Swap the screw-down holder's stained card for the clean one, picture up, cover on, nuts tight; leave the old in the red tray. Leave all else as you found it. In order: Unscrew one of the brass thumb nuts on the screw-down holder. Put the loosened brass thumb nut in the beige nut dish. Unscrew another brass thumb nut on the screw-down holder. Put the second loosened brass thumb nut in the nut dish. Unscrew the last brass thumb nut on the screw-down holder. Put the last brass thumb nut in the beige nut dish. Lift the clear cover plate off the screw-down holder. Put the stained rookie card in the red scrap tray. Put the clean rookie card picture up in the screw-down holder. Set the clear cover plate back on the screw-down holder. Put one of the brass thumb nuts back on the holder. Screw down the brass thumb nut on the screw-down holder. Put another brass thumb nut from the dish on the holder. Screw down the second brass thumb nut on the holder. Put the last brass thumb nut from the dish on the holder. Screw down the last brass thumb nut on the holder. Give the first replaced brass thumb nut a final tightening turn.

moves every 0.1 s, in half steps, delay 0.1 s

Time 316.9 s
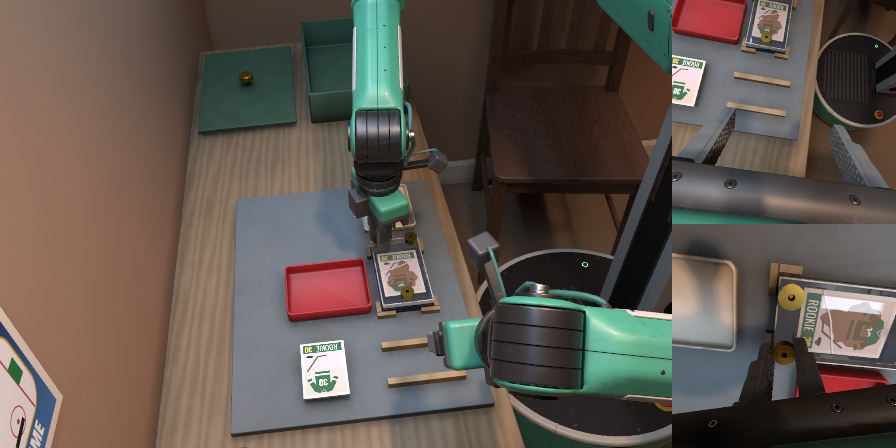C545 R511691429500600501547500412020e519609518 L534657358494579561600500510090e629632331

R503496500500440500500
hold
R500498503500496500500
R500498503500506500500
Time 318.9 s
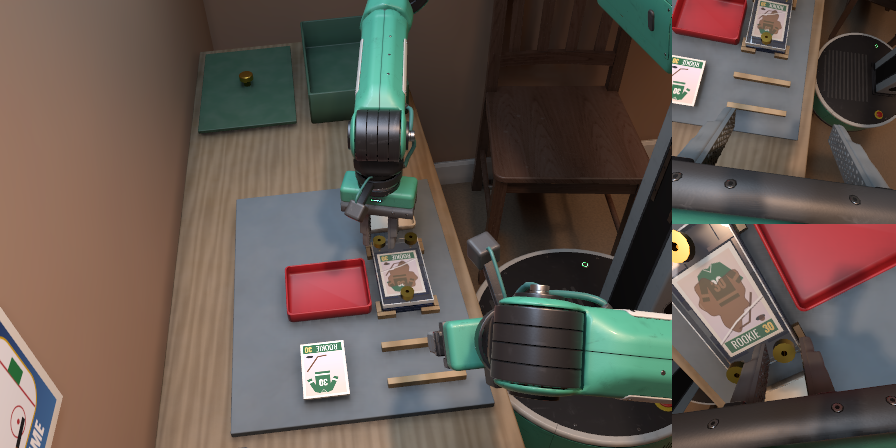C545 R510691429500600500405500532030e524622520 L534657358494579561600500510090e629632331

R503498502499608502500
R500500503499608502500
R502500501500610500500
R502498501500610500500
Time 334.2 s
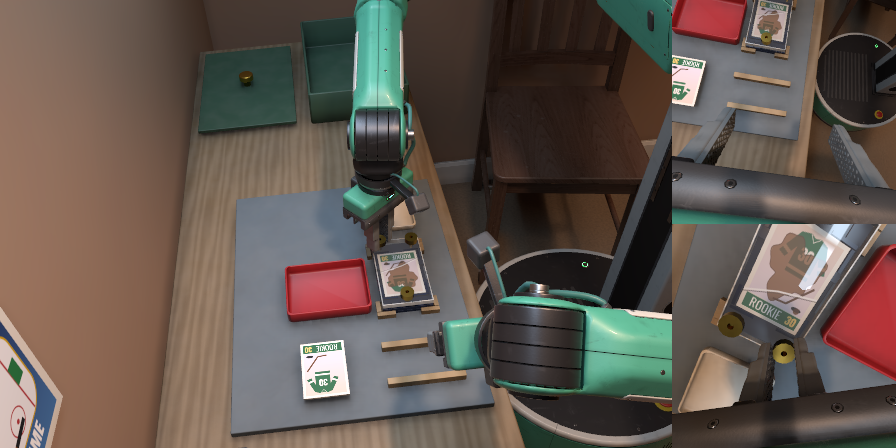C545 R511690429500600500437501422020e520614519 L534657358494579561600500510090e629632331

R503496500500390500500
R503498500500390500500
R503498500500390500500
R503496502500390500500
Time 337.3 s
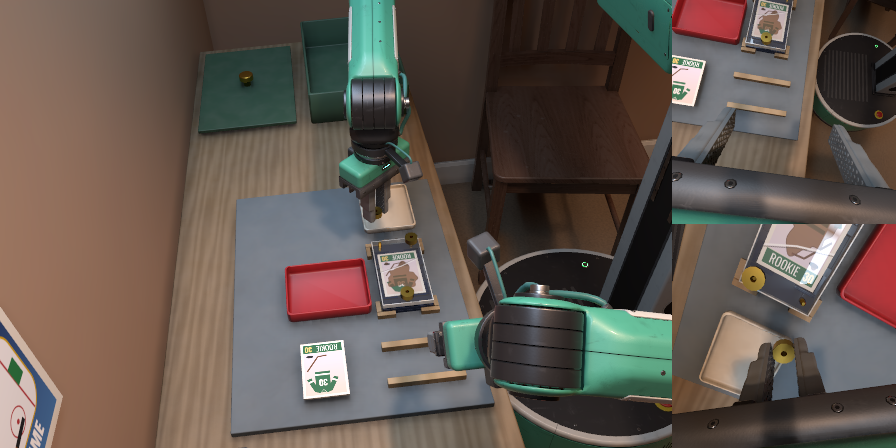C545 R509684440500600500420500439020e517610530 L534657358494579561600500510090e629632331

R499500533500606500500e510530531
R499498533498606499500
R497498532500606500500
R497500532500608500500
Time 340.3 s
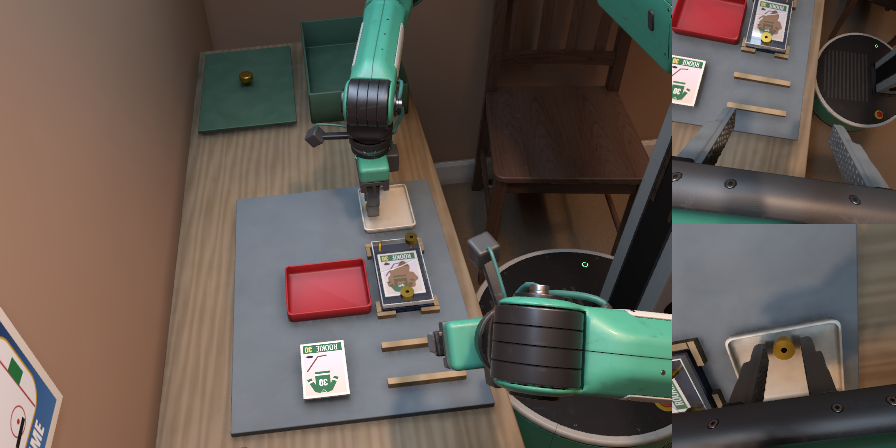C545 R508693454500600500492500600032e526630546 L534657358494579561600500510090e629632331

R520450475500560500500
R528468456500578500500
R537492443500588500500
R543500438500592500500
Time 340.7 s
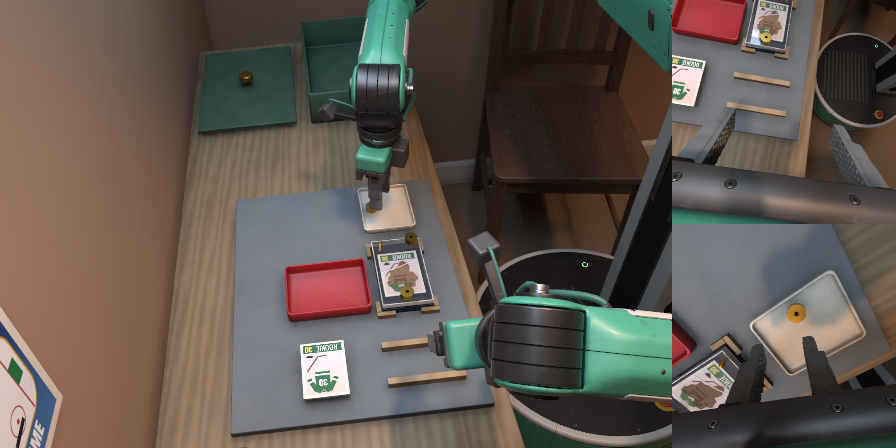C545 R512684449500600500531500595036e527631541 L534657358494579561600500510090e629632331

R540500440499590502500
R535500446499580502500
R531502456500566500500
R523502467500548500500
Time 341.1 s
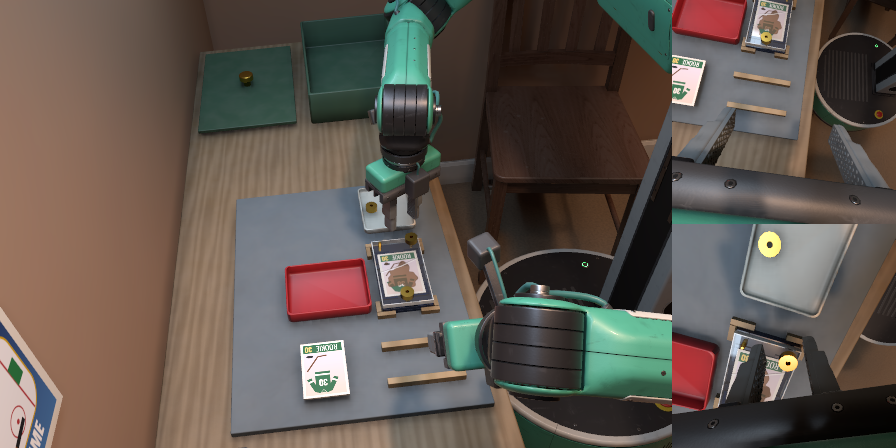C545 R521685434500600500586500550036e533639527 L534657358494579561600500510090e629632331

R515504481500532500500
R507502493
R503500500499504502500
hold
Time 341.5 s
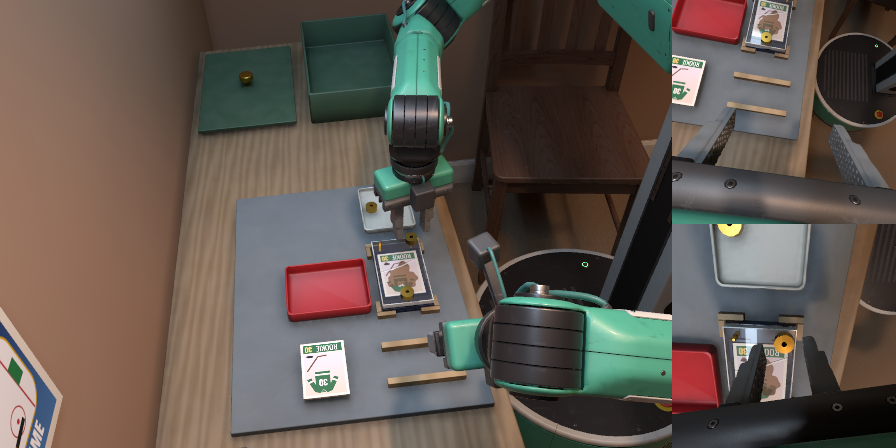C545 R523686430500600500595500532036e536642522 L534657358494579561600500510090e629632331

hold
hold
R502508501500506500500
R503518502500512500500
R503522502500510500500
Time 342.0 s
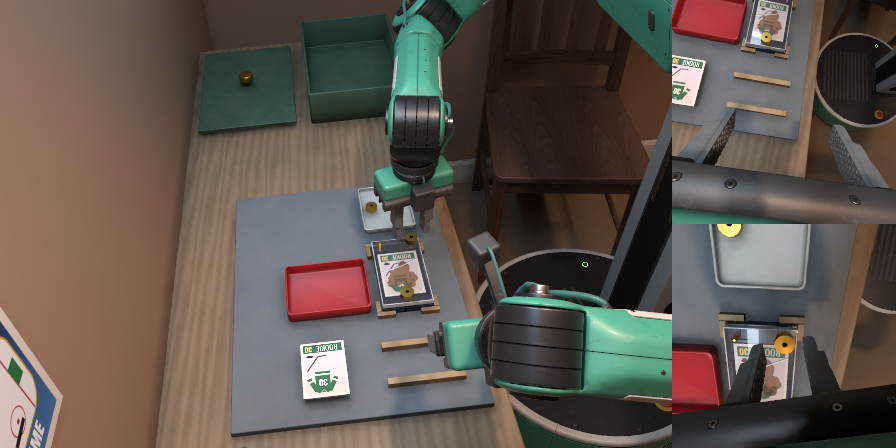C545 R523687430500600500595500530036e537642522 L534657358494579561600500510090e629632331

R500520503
R500510503
hold
R502498501
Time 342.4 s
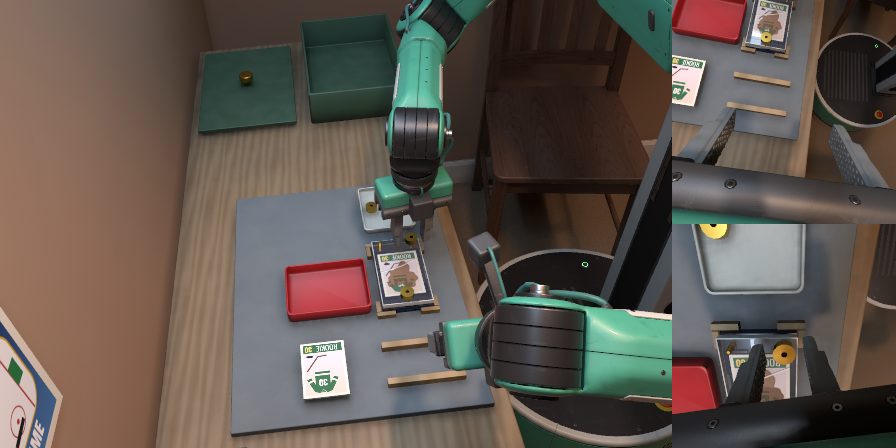C545 R524691430500600501597500526036e538644522 L534657358494579561600500510090e629632331

R502498501498500499464
hold
hold
hold
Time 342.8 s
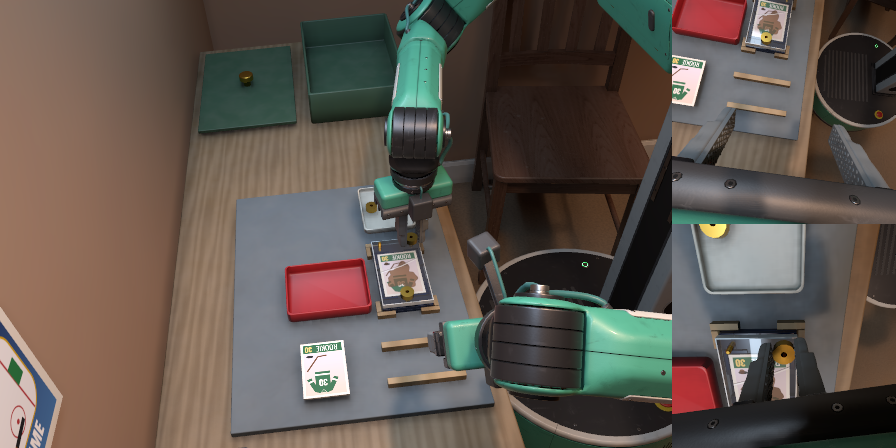C545 R524691430500600500597500526020e538644522 L534657358494579561600500510090e629632331

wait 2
R502498501500456500500
R502498501500412500500
R502498501500396500500
R502498501500394500500
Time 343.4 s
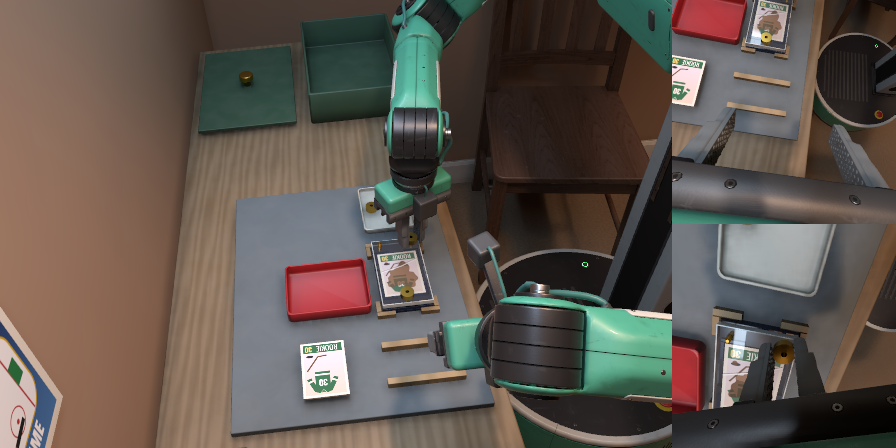C545 R524691430500600500583500555020e535641522 L534657358494579561600500510090e629632331

R502498501500394500500
R502498501500396500500
R502496501500396500500
R502496501500396500500
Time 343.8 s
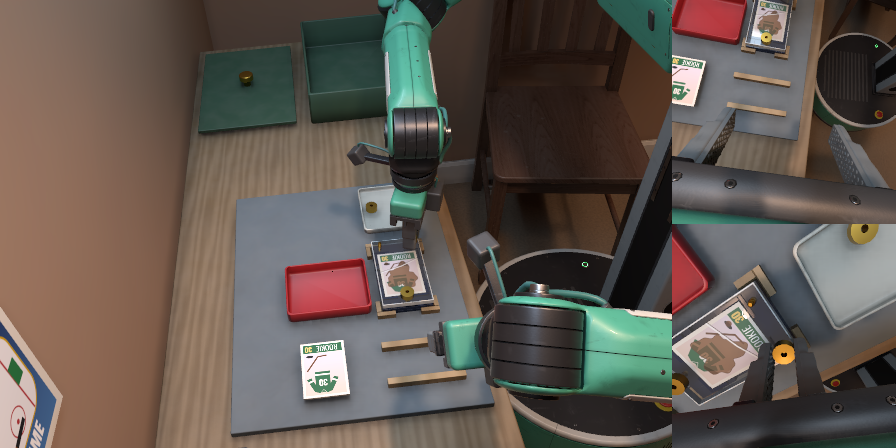C545 R524691430500600500518500598020e529633523 L534657358494579561600500510090e629632331

R502496501499396502500
R502496501499396502500
R502496501500396500500e487476494
R502496501500394500500
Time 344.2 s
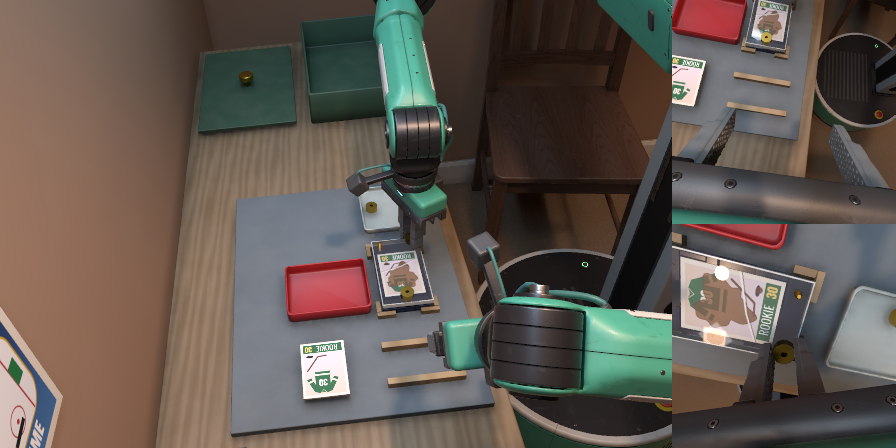C545 R524691430500600500443500582020e525625523 L534657358494579561600500510090e629632331

R502496501500396500500
R502496501500396500500
R502496501500396500500
R502496501500394500500
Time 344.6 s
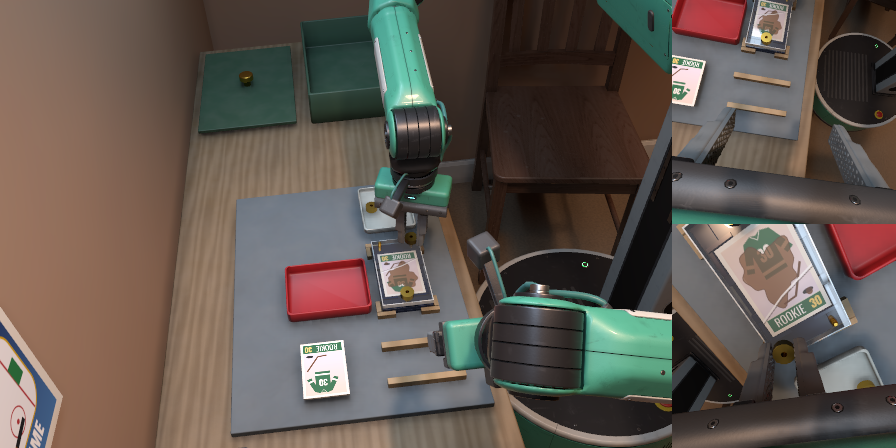C545 R524691430500600500401500516020e522619522 L534657358494579561600500510090e629632331

R502498501500396500500
R502498501500396500500
R503496500500394500500
R503496500500396500500
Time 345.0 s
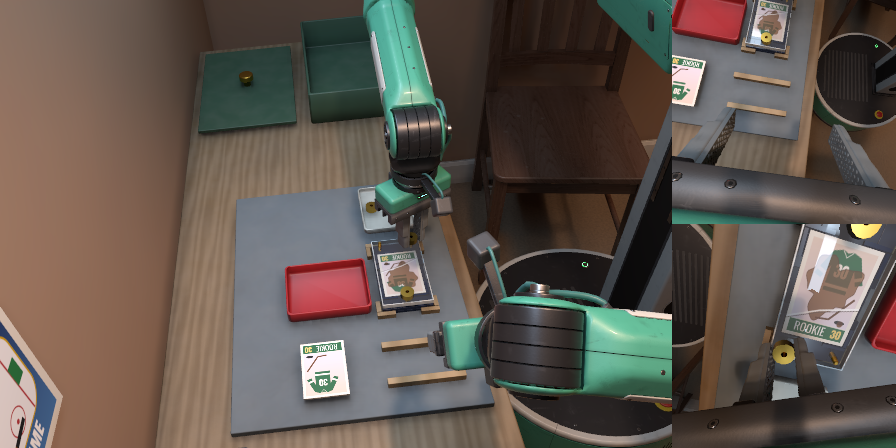C545 R524691430500600500420500440020e520613521 L534657358494579561600500510090e629632331

R503496500500396500500
R503496500500396500500
R503496500500396500500
R503496500500396500500
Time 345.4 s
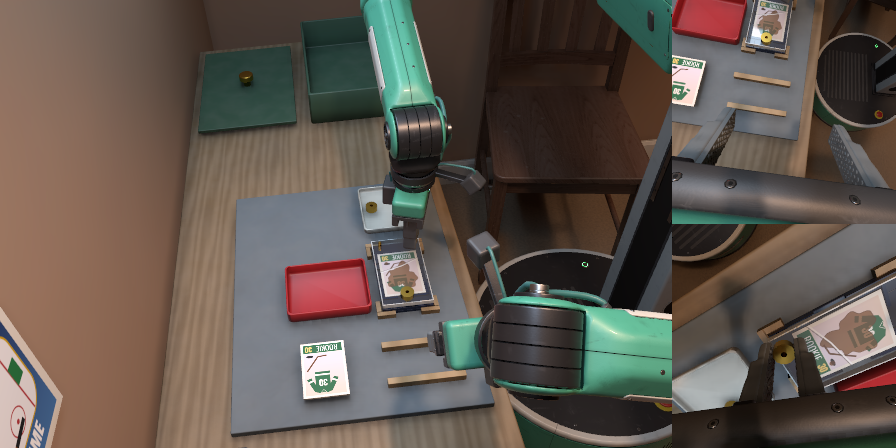C545 R524691430500600501487501401020e518608519 L534657358494579561600500510090e629632331

R501498498500394500500
R501498498500394500500
R503498500500396500500
R503498500499402502511
